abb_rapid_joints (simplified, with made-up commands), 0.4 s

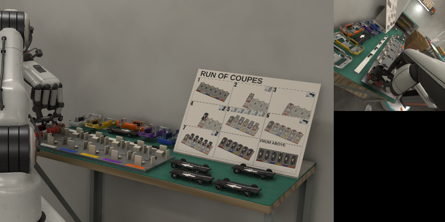R joints -74 36 68 -74 130 88, 325 513 69, 1 -2 -100, 48 -88 2, 26, tips 21 34 176, 22 99 178, 9 64 89, -14 60 80, -31 59 73. Torso joints 346. Base. Camera -260 -1224 497, 51 83 -21, 86 -51 5
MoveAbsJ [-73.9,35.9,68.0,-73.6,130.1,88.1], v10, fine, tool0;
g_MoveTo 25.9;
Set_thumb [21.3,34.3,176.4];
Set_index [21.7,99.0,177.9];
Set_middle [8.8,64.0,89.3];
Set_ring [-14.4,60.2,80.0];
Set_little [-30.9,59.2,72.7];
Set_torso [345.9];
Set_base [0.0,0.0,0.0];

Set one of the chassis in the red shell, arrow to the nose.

MoveAbsJ [-73.8,35.9,68.3,-73.2,129.6,88.4], v10, fine, tool0;
g_MoveTo 10.9;
Set_thumb [22.3,48.8,173.7];
Set_index [22.6,85.6,175.2];
Set_middle [8.8,63.4,89.6];
Set_ring [-14.3,59.9,80.1];
Set_little [-30.1,58.9,73.3];
Set_base [0.1,0.0,0.0];
